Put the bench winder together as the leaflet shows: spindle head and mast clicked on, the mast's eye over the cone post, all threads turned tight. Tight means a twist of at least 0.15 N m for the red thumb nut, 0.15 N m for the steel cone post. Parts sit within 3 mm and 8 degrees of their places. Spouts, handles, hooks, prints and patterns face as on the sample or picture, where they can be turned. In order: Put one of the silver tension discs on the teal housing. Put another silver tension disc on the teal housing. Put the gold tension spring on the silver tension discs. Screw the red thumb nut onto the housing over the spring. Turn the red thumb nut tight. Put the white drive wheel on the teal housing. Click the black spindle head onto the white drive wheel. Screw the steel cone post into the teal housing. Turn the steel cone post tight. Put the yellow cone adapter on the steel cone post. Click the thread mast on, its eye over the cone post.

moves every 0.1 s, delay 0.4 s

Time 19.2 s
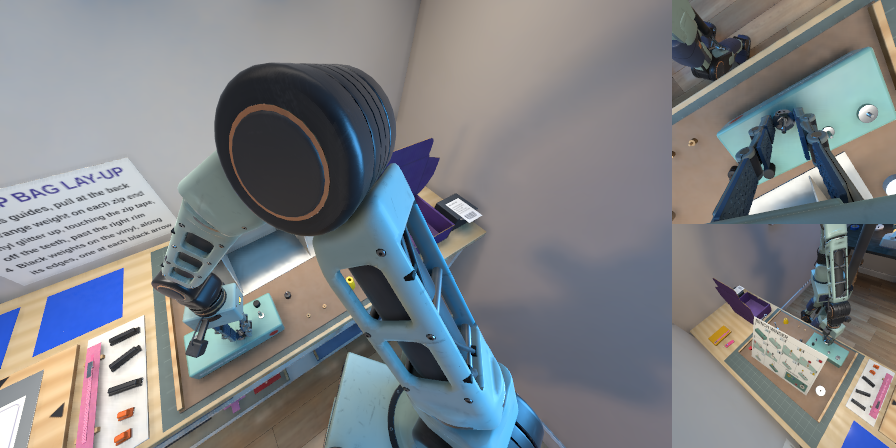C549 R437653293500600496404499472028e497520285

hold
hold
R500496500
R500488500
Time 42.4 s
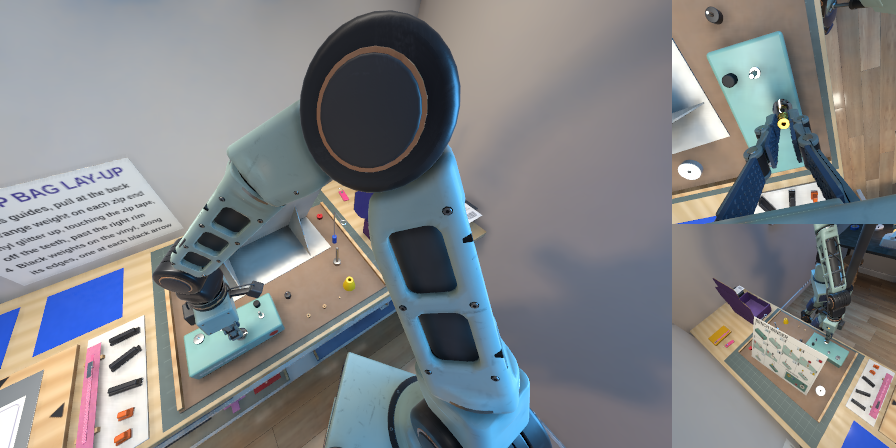C549 R437645293492600496552501414014e509517291

R500505500
R500505500
R500505500
R500505500
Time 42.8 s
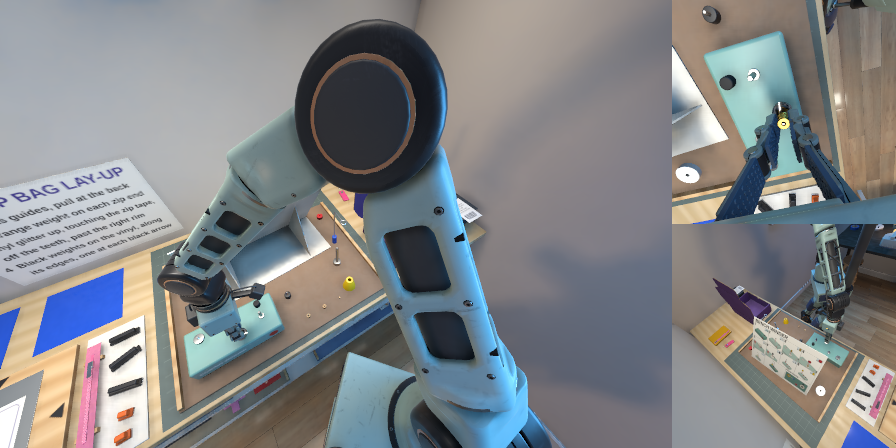C549 R438648293492600496552501414014e508518292

R500503500
hold
hold
R500500500500500500513
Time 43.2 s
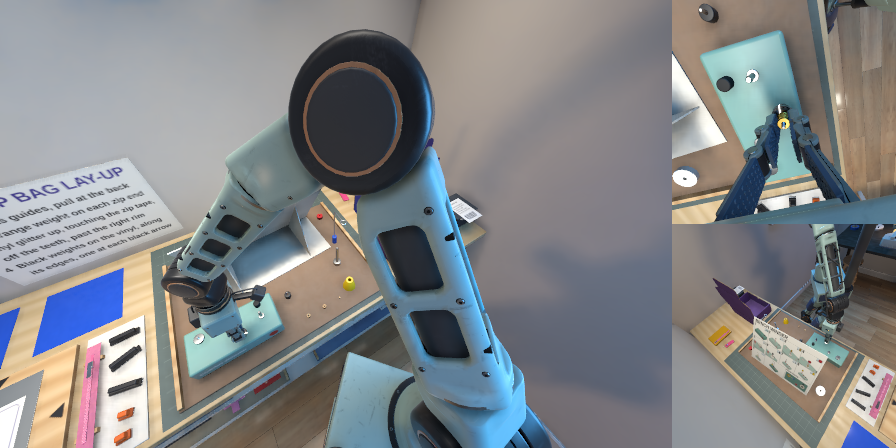C549 R438650293492600496552501414014e506519293

hold
hold
hold
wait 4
R500499500
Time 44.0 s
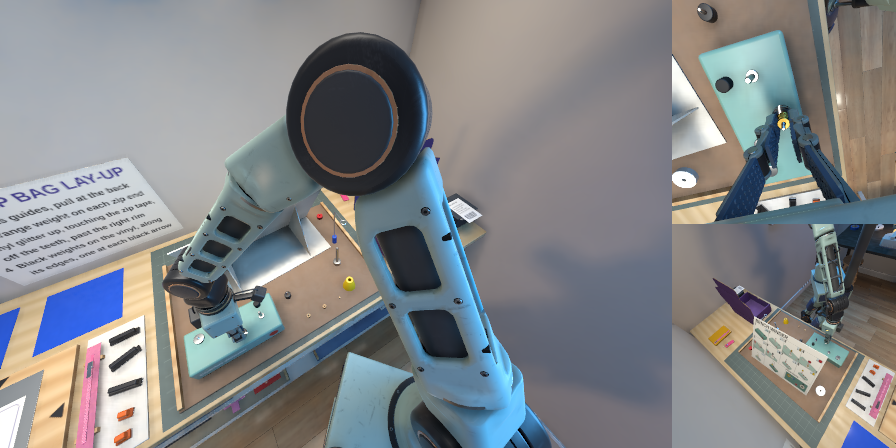C549 R438651293492600496552501414015e506520293

R500492500
R501483501500500500514
R504473509
R509467519500499500500
R515465530500498499500
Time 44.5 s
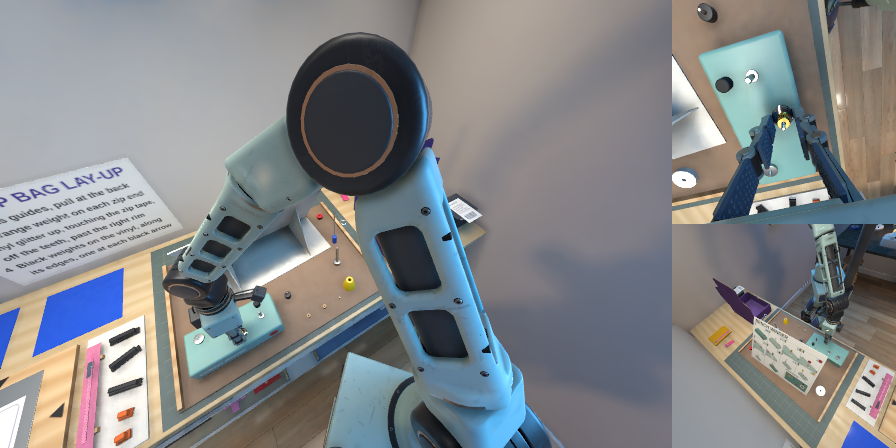C549 R438651293492600496552501414028e506520293

R518468537500498499500
R519470541500498499500
R521470542500498499500
R521470542500498499500
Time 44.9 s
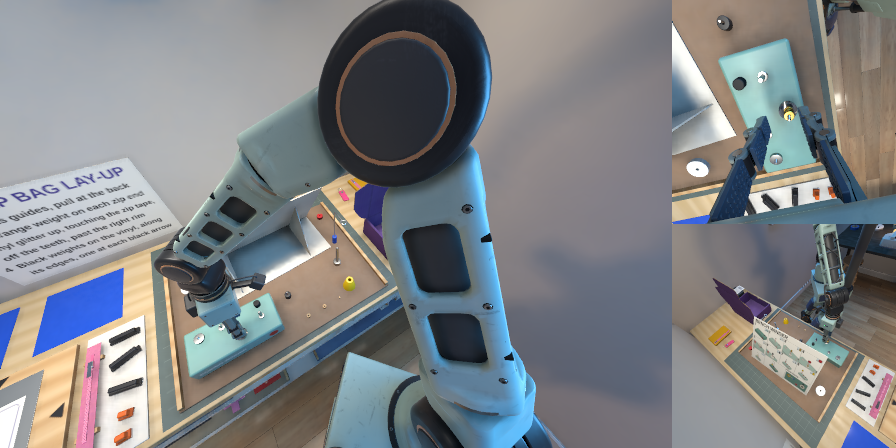C549 R440640297492600496552501415042e513515291

R520471541501498499500
R520471542501497499500
R520471541
R520470541500498499500
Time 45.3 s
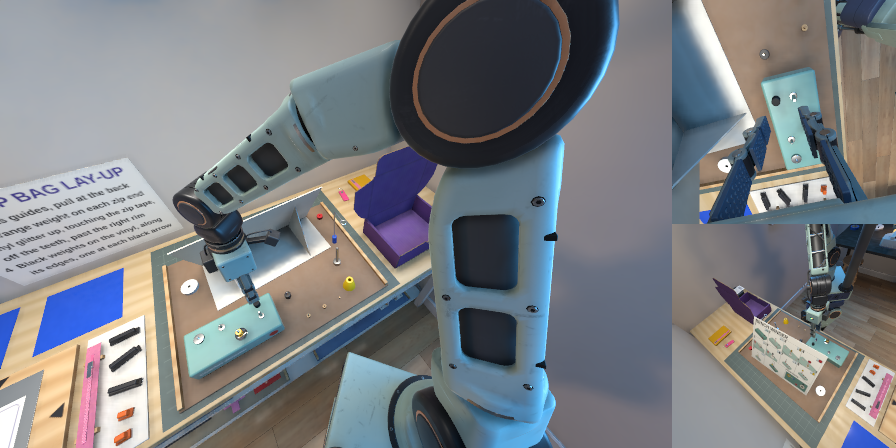C549 R448626314493600496555501416042e524512290

R520471541501498499500
R520474543501498499500
R520477544501498499500
R519482548501498499500
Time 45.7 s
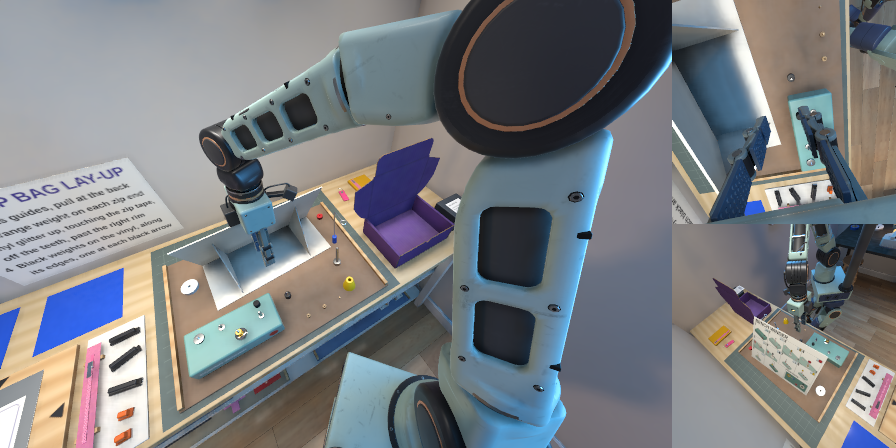C549 R455615329494600497558501418042e531511291

R518488550501498499500
R517494552502498499500
R516499553502498500500
R515501552502498500500
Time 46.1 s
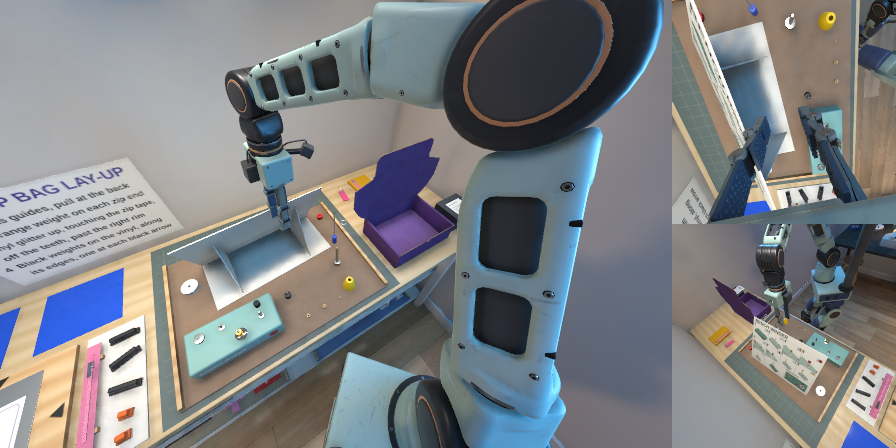C549 R465601350495600497560501420042e534513296

R515503552503498500500
R514509551503497500500
R513518547
R510532539502498499500
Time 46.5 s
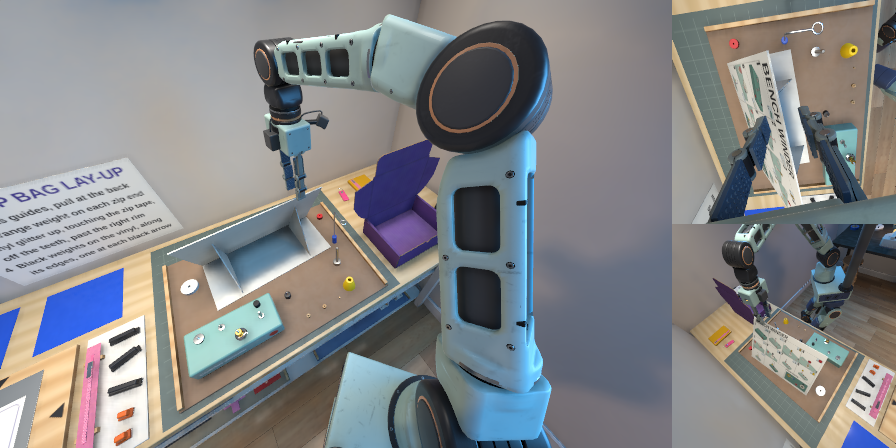C549 R473597372496600499563501422042e533522307

R507544529502497499500
R503550520501497499500
R502552515501498499500e501526515
R501553511501498499500
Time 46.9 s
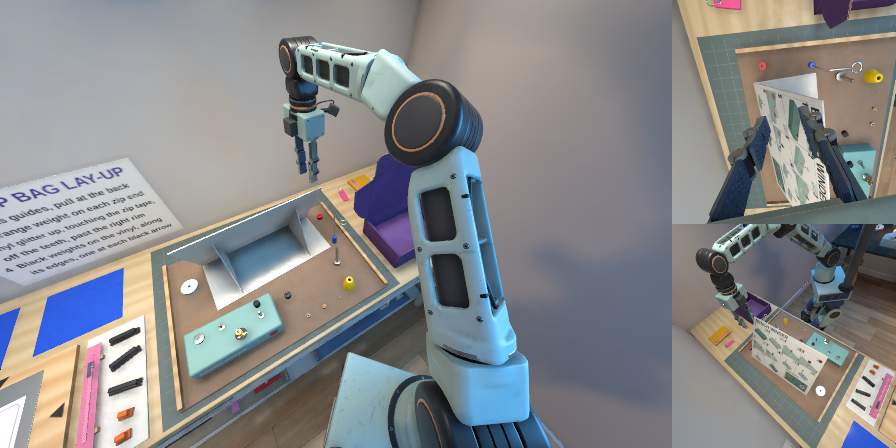C549 R479601394496600501565503424042e529536320

R502554511500498499500
R501553511500498500500
R501553511500498500500
R502551511501498499500
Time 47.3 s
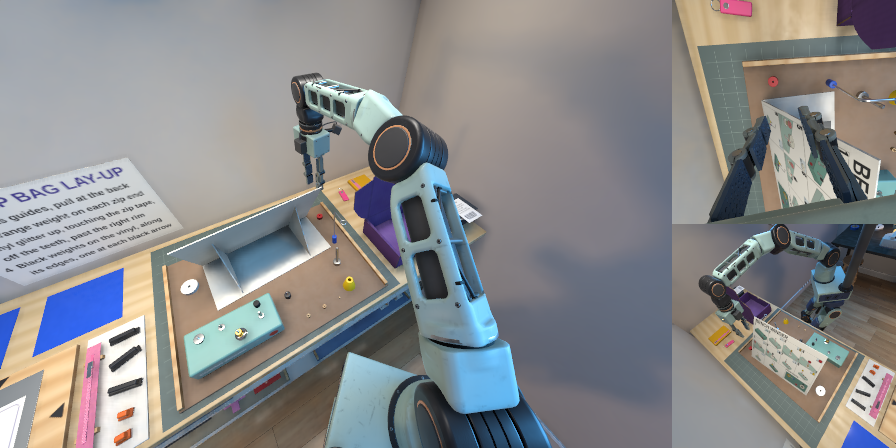C549 R481622404498600501568502427042e527549327

R501546510501498499500
R501535508
R501523505500499500500
R500511502
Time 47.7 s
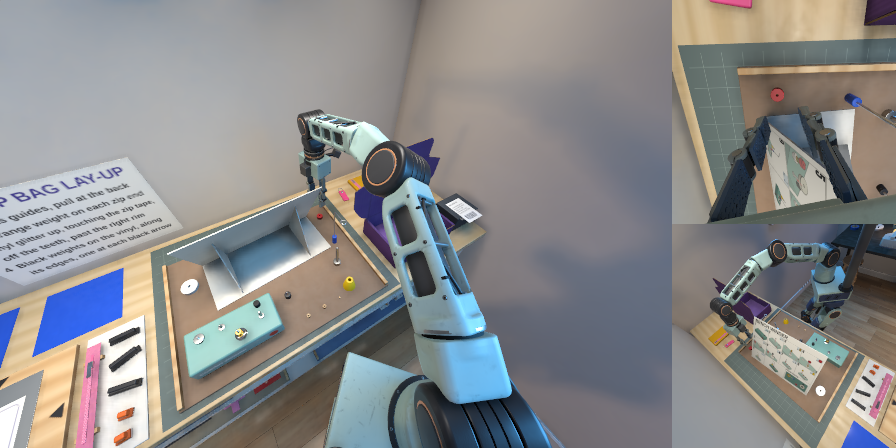C549 R482642408499600500570501429042e526562333

hold
R500499501
hold
hold
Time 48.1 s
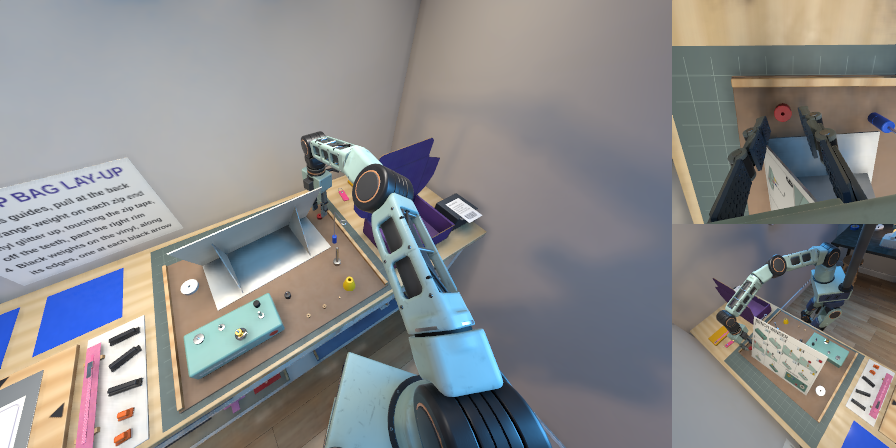C549 R482660412500600500572500431042e522574335

R500507500
R500514500
R500516500
R500512500
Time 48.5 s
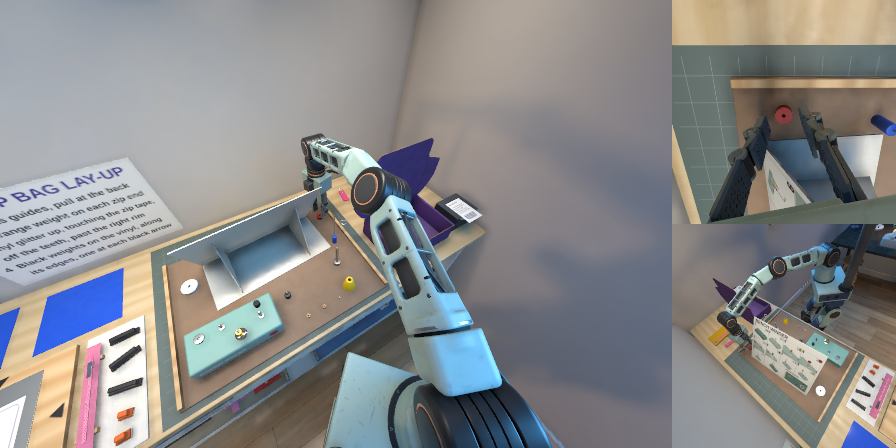C549 R482662412500600500572500431042e522575335

R500506500
hold
hold
R500500500500500500472
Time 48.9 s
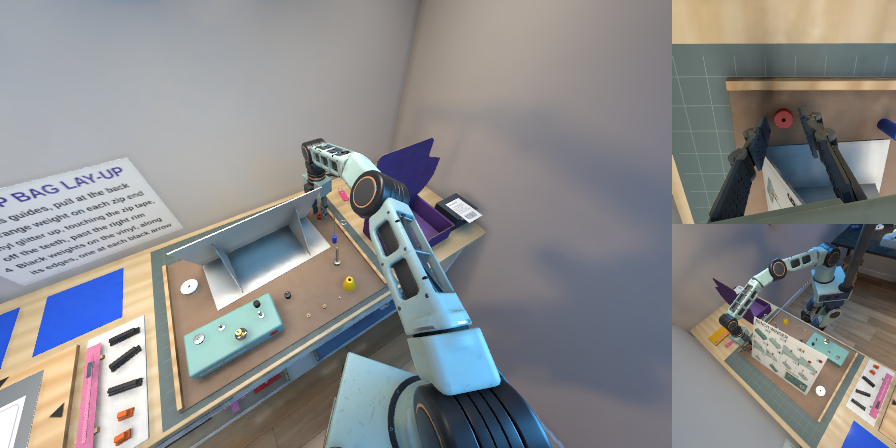C549 R482666412500600500572500431042e522577335

hold
hold
hold
hold
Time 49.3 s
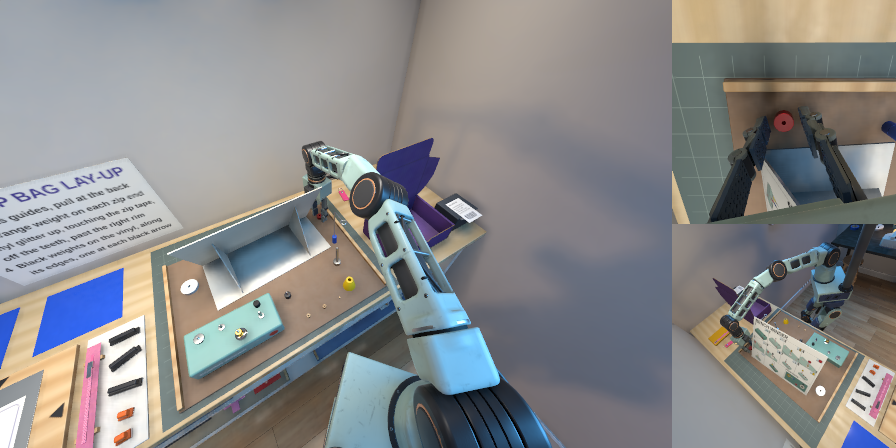C549 R482668412500600500572500431042e522578336

hold
hold
hold
R500492500501500500500
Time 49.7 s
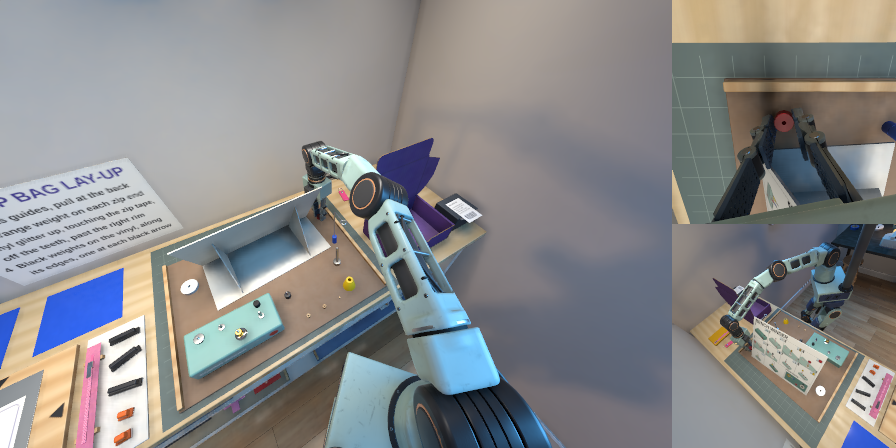C549 R482668412500600500572500431025e522578336

R500482500503500501500
R500469498503497501500
R499460496502492501500
R497453493501488500500
R496449491500485500500
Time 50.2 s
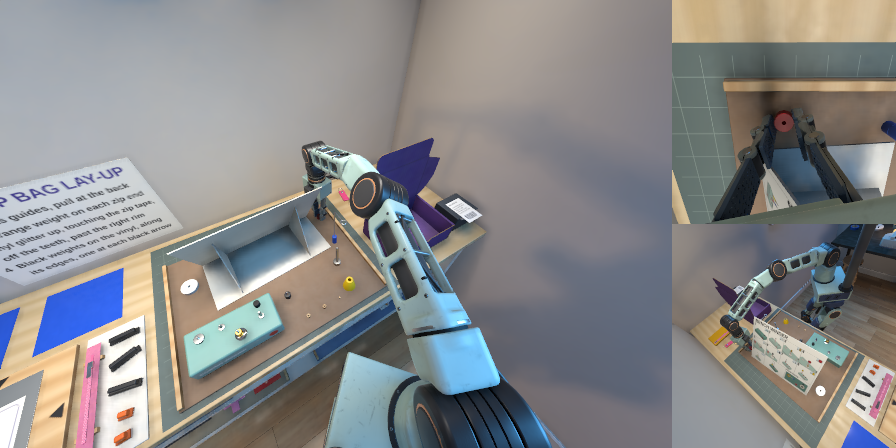C549 R482667412500600501572501431024e522577335

R496446490500484499500
R497447490500484499500
R496447490500484499500
R496447490500484500500
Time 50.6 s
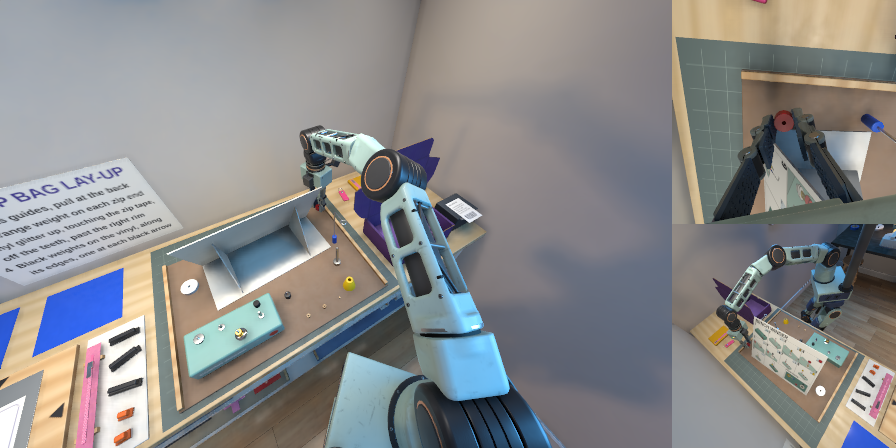C549 R482651410498600505579504439024e527563333

R495450486500484500500e503480491
R494453481499483499500e504481489
R490459472499483499500
R487467464499483499500
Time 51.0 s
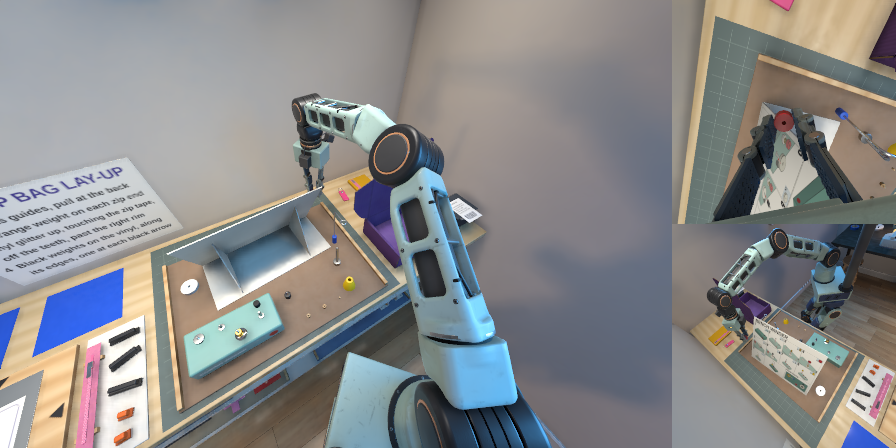C549 R480627406498600506592504460024e528550328

R485475456498483499500
R483482453498484499500
R482487451498484499500
R482489450497484499500
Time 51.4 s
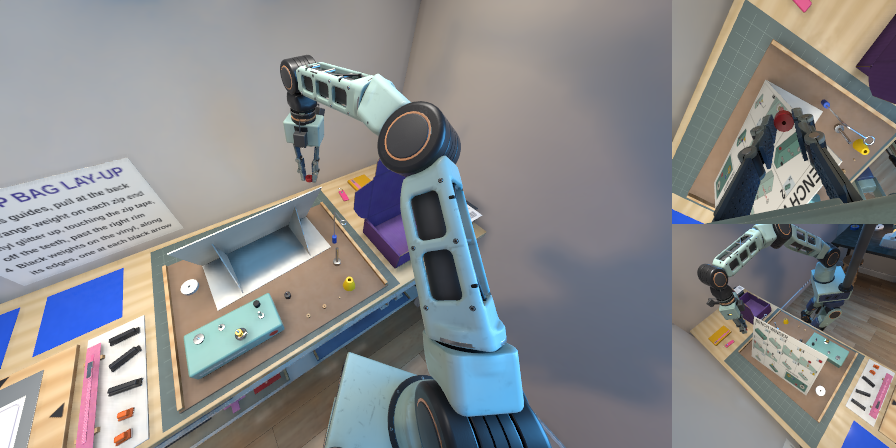C549 R477607398498600505599503484024e530540323

R482494450497485499500
R482502451498486499500
R482511453499484500500
R483517457499483500500
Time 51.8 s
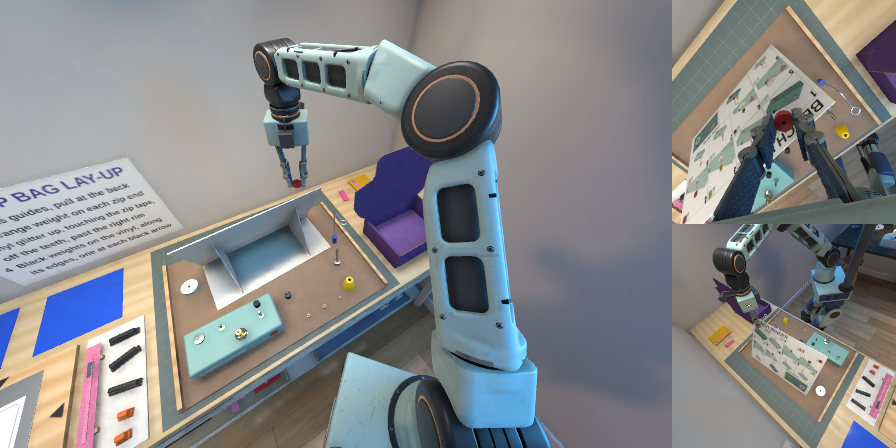C549 R470599378499600503600501509024e533528313

R484523458499483500500
R483527458499483500500
R483529457500484501500
R483529457500484501500
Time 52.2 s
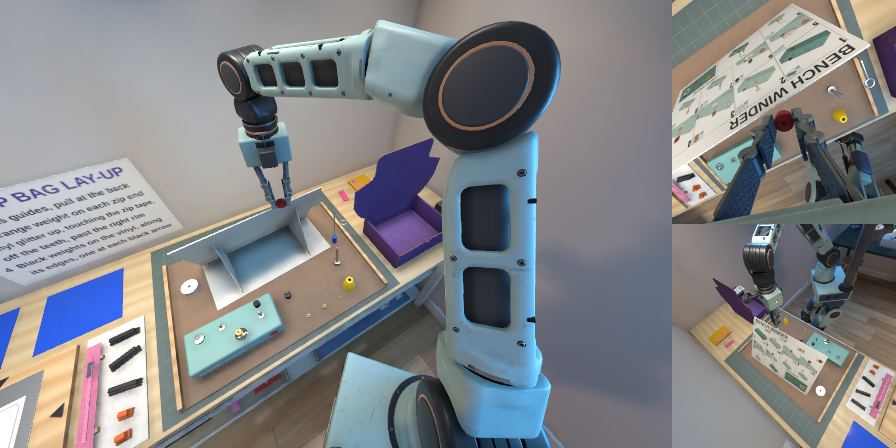C549 R462599356500600501595500532024e534520306

R484529457499484500500
R484529458499484500500
R483529459499484500500
R483528458500484501500
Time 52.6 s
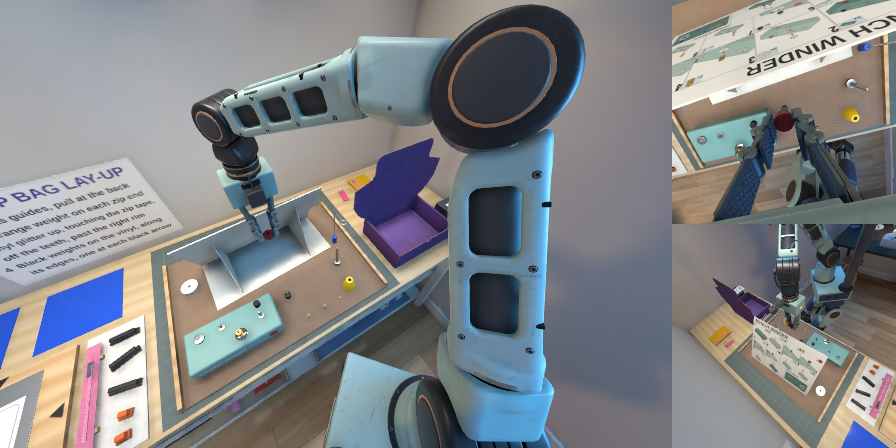C549 R455610338500600501584500554024e533518303

R483529457500485501500
R484529458500485501500
R484527461499485500500
R486525463499486500500
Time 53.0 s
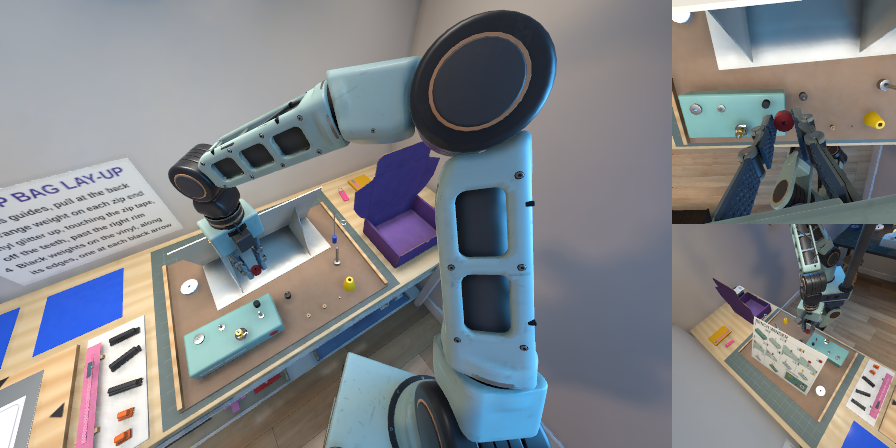C549 R448623320500600500568500573024e528520304

R489519472500489500500
R493512482500493501500
R497506491
hold
